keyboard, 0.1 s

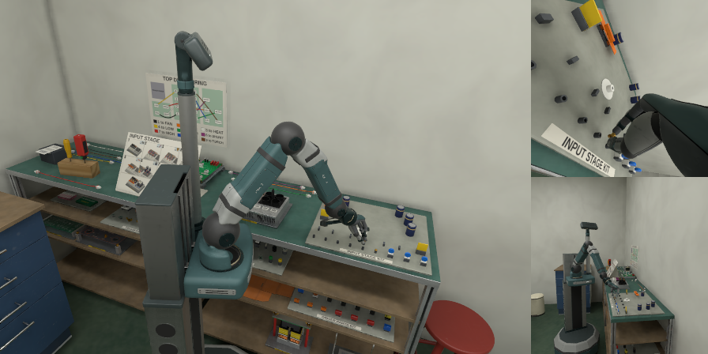R 420 808 1074, 45 86 -23, 56 -7 83, 1, tips 15 34 124, 16 57 125, 6 44 71. Base. Camera 867, 2 45 89, 100 -4 0

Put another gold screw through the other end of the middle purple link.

> a14 r5 w9 q2 x1
